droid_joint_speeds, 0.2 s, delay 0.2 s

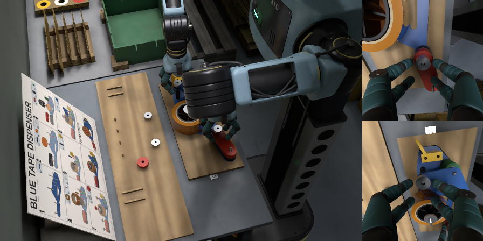R joints 66 53 -100 129 -119 73 87, 315 -132 91, 1 8 -100, -99 10 0, 32, tips 19 -24 131, 19 24 131, -19 23 131, -19 -22 131. L joints 97 6 -134 126 -110 55 -63, 239 60 66, 0 8 -100, -99 10 0, 32, tips 19 24 131, 19 -24 131, -19 -23 131, -19 23 131. Torso joints 831. Base. Camera 524 728 1063, -15 -59 -79, -97 26 -1

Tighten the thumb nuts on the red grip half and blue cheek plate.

[0.24, -0.03, -0.24, 0.02, 0.18, 0.01, -2.07, 0.72, 0.000, 0.000, 0.000, 0.000, 0.000, 0.000, 0.000, 0.000, 0.000, 0.000, 0.000, 0.000, -0.30, 0.24, 0.22, -0.02, -0.04, 0.16, 1.88, 0.72, 0.000, 0.000, 0.000, 0.000, 0.000, 0.000, 0.000, 0.000, 0.000, 0.000, 0.000, 0.000, -0.002, 0.000, 0.000, 0.00]
